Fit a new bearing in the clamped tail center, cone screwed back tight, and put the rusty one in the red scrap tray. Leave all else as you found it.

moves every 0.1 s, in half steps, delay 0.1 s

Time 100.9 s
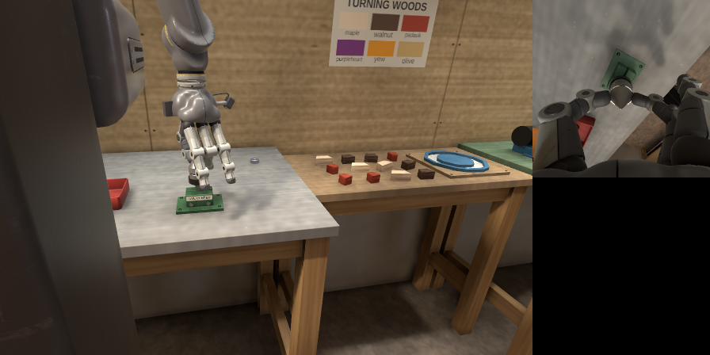C523 R455561415500600500558500419031t500472659i530600675m500526661r470600675e434401383

R500500500500498500500
hold
hold
hold
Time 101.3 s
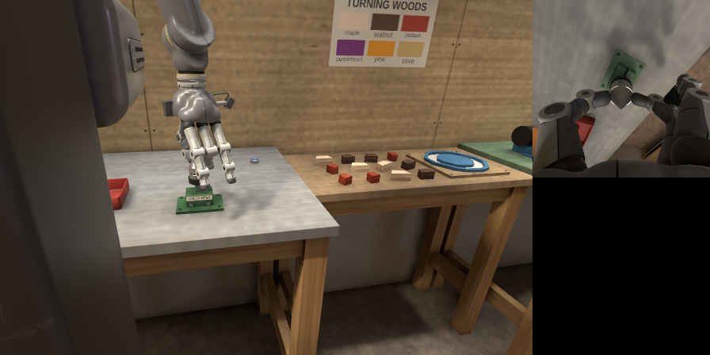C523 R455561415500600500559500419031t500472659i530600675m500526661r470600675e434401383

hold
R500500500500506500500
R500500500500510500500
R500500500500512500500
R500500500500514500500
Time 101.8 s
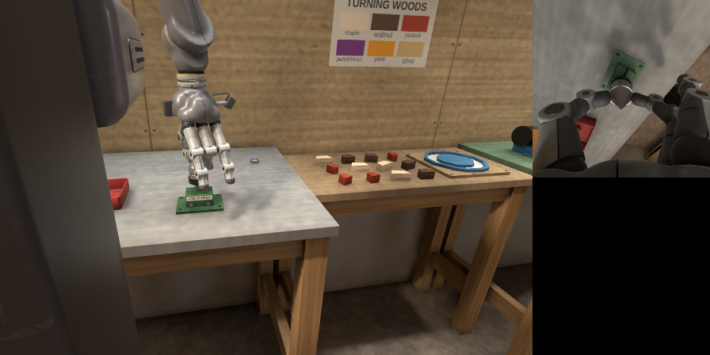C523 R455561415500600500557500418031t500472659i530600675m500526661r470600675e434401383

R498500500500514500500
R498500500500512500500
hold
hold
